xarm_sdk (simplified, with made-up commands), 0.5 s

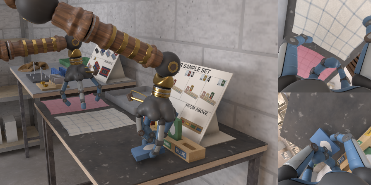R 681 -537 47, -20 3 -98, 98 -3 -20, 0, tips 0 22 147, 38 0 181, 0 -23 107, -36 2 181. L 531 4 73, 11 2 -99, -8 -100 -3, 94, tips 0 139 161, 67 0 179, 0 26 113, -67 0 179. Base. Camera 374 -1431 487, 28 92 -26, 96 -30 -1
right.set_servo_cartesian([681.5, -537.2, 46.7, -168.3, -1.2, 87.8])
right.set_gripper_position(0)
right.move_thumb(0.0, 21.5, 146.5)
right.move_index(38.4, 0.3, 181.4)
right.move_middle(0.0, -23.0, 106.7)
right.move_ring(-36.5, 2.3, 180.6)
left.set_servo_cartesian([531.2, 4.2, 73.0, -178.4, -5.9, -4.8])
left.set_gripper_position(408)
left.move_thumb(0.0, 139.1, 160.6)
left.move_index(67.0, 0.1, 179.1)
left.move_middle(0.0, 25.6, 113.2)
left.move_ring(-66.8, 0.0, 179.1)
base.move(0.0, 0.0, 0.0)

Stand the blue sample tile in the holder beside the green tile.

right.set_servo_cartesian([719.0, -545.3, 86.5, -200.6, -6.2, 94.4])
right.move_thumb(0.0, 30.5, 133.5)
right.move_index(28.5, 0.0, 178.0)
right.move_middle(0.0, -25.0, 110.5)
right.move_ring(-24.4, 1.8, 176.0)
left.set_servo_cartesian([530.9, 4.2, 73.3, -178.4, -6.0, -4.8])
left.set_gripper_position(409)
left.move_thumb(0.0, 138.5, 161.2)
left.move_index(67.1, 0.1, 179.1)
left.move_middle(0.0, 25.7, 114.0)
left.move_ring(-66.9, 0.0, 179.0)
